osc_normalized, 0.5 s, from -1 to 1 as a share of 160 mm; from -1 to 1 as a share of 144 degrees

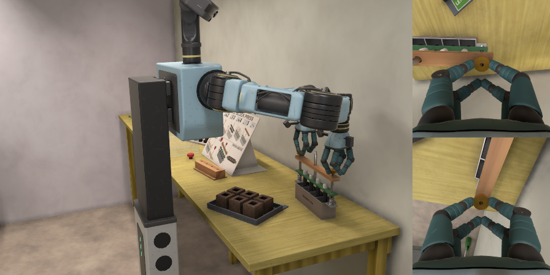R 456 -251 187, 0 1 -100, 98 19 0, 20, tips 19 -18 130, 19 18 130, -19 5 126, -19 -6 126. L 502 3 185, 0 0 -100, 11 99 0, 19, tips 18 18 130, 19 -17 130, -19 -5 126, -19 6 126. Base. Camera -352 -1272 622, 32 92 -24, 94 -34 -4

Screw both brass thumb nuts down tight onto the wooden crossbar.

[0.005, 0.000, -0.037, 0.000, 0.000, 0.000, 0.91, 0.000, 0.000, 0.000, 0.000, 0.000, 0.000, 0.000, 0.000, 0.000, 0.000, 0.000, 0.000, 0.000, 0.000, 0.000, 0.000, 0.000, 0.000, 0.91, 0.000, 0.000, 0.000, 0.000, 0.000, 0.000, 0.000, 0.000, 0.000, 0.000, 0.000, 0.000, 0.000, 0.000, 0.000]
